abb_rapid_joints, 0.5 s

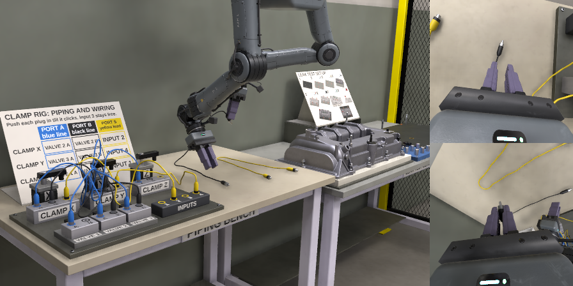R joints -14 25 -38 115 -35 -71 30, 244 -69 193, 16 18 -97, -76 65 0, 12. L joints -13 2 -16 76 -6 -100 7, 166 185 61, -58 16 -80, 26 97 0, 20. Torso joints 774. Base. Camera -780 1629 537, 53 -82 -22, -84 -55 2
T_ROB_R: MoveAbsJ [-14.2,25.0,-38.0,115.1,-35.5,-70.7,30.3], vmax, fine, tool0;
T_ROB_R: g_MoveTo 12.4;
T_ROB_L: MoveAbsJ [-12.8,1.9,-15.8,75.7,-5.6,-99.8,7.2], vmax, fine, tool0;
T_ROB_L: g_MoveTo 20.4;
Set_torso [774.1];
Set_base [0.0,0.0,0.0];

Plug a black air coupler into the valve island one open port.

T_ROB_R: g_MoveTo 0.2;
T_ROB_L: MoveAbsJ [-12.7,2.6,-18.1,72.9,-6.1,-99.7,7.2], vmax, fine, tool0;
Set_base [0.0,0.1,0.0];
